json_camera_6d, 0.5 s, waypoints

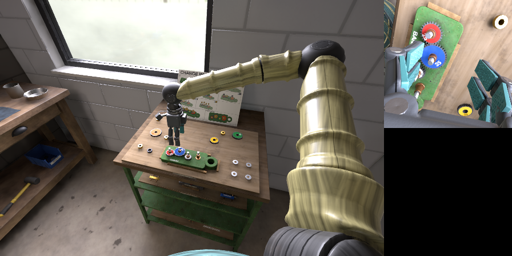R -73 42 818, 1 77 63, 17 -62 76, 79. Base. Head -29 40. Camera 675, 0 -77 -64
{"arm": {"position": [-0.073, 0.042, 0.818], "rotation": [-0.985, -0.106, 0.138, 0.174, -0.625, 0.761], "gripper": 0.079}, "base": [0.000, 0.000, 0.000], "head": [-0.513, 0.695]}

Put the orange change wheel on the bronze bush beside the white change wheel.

{"arm": {"position": [-0.196, -0.029, 0.926], "rotation": [-0.967, -0.162, 0.198, 0.256, -0.616, 0.745], "gripper": 0.079}, "base": [0.000, 0.000, 0.000], "head": [-0.512, 0.694]}
